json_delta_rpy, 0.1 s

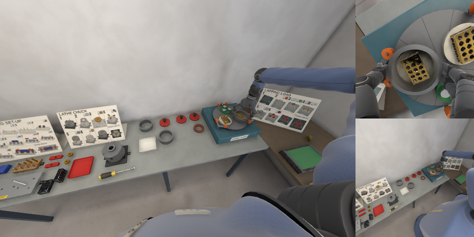R 725 -707 147, 1 0 -100, 50 87 0, 119, tips 0 -72 177, 15 70 178, -15 70 179. Base. Head -12 46. Camera 136 -27 859, 68 -14 -72, -21 -98 -1

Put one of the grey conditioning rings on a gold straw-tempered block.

{"arm": {"position": {"x": -0.1, "y": -0.2, "z": -0.5}, "grip": 0.69, "thumb": {"thumb_x": 0.0, "thumb_y": -13.0, "thumb_z": -0.5}, "index": {"index_x": 0.0, "index_y": 10.3, "index_z": 0.0}, "middle": {"middle_x": 0.0, "middle_y": 10.2, "middle_z": 0.0}}}
